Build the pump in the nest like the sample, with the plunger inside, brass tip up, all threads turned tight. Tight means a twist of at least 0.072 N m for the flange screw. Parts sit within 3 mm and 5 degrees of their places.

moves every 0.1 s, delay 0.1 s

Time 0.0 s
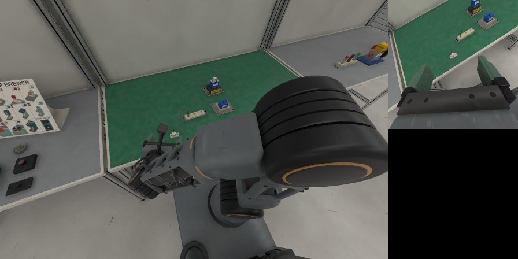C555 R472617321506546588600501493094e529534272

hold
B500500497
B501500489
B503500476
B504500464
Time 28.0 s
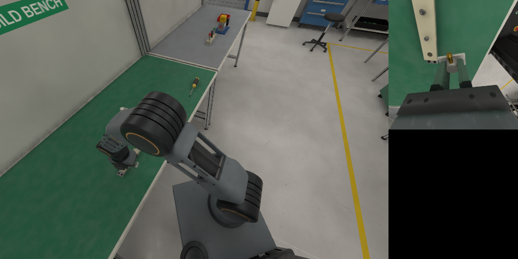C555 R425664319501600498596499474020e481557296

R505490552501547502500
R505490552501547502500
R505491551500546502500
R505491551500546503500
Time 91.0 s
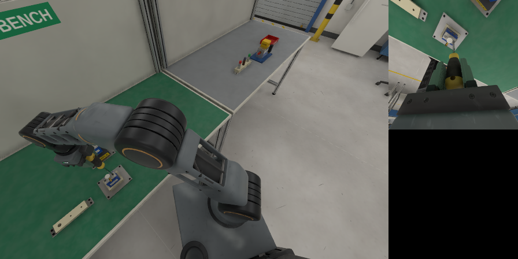C555 R402626303500600500493500600031e482553284

R501497497500454500500
R501499497500445500500
R502500497500443500500
R503500497500444500500
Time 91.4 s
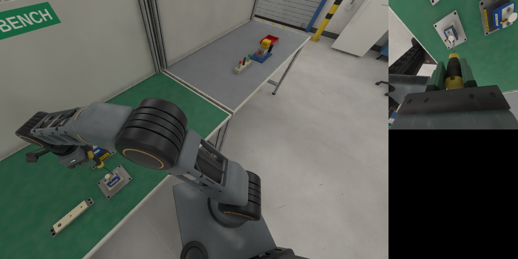C555 R403626302500600500439500579031e482553284

R504499498499443500500
R504499499499443500500
R504500500500443500500
R504500500500443500500
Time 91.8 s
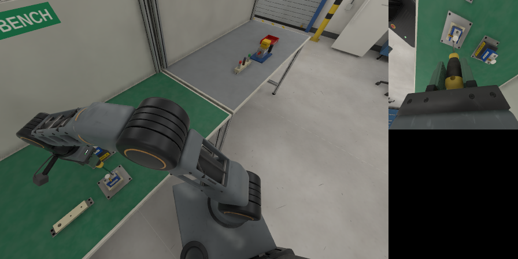C555 R404626301500600500400500507031e483552283

R504500501500443500500
R504500502500443500500
R503499503500443500500
R503499503500442500500
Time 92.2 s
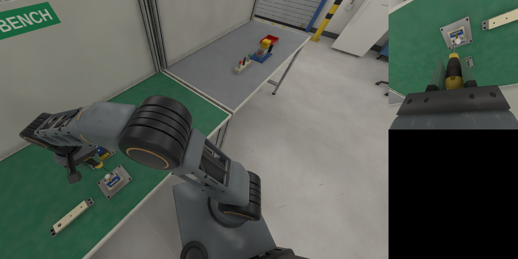C555 R406626302500600500437500422031e484551283

R502500504500443500500
R501500504500443500500
R500500504500443500500
R499500504500442500500
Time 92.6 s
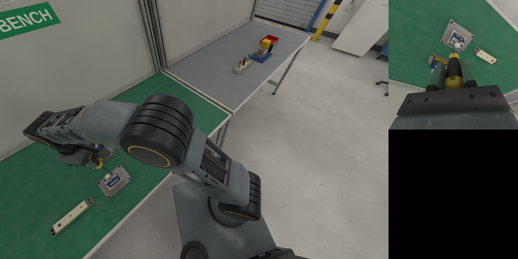C555 R406626303500600500508500400031e485550284

R499500503500443500500
R498500503500443500500
R497499503500443500500
R496499502500443500500
